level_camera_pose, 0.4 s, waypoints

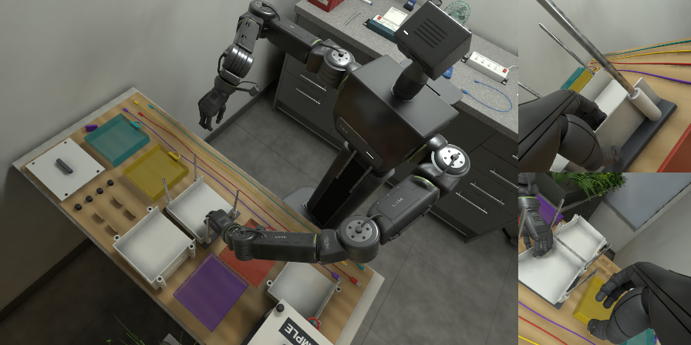R -36 753 608, -1 100 0, -68 0 -73, 22, tips 13 22 104, 20 56 105, 5 56 105, -8 34 56, -18 33 50. L 2 967 371, -15 98 16, 58 22 -78, 21, tips 12 -23 104, 18 -56 105, 3 -56 105, -11 -56 102, -23 -58 92. Base. Camera 1010, 12 85 51, 99 -14 0
R491688402499600500432500427022t500500500i500500500m500500500r500500500l500500500 L501742343485598516558522422021t500500500i500500500m500500500r500500500l500500500 B500500500

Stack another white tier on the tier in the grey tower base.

R491688402499600500432500427021t500499500i500499500m500500499 L501705343485598516558522422026t500503500i500498500m500497500r500497500l500497500
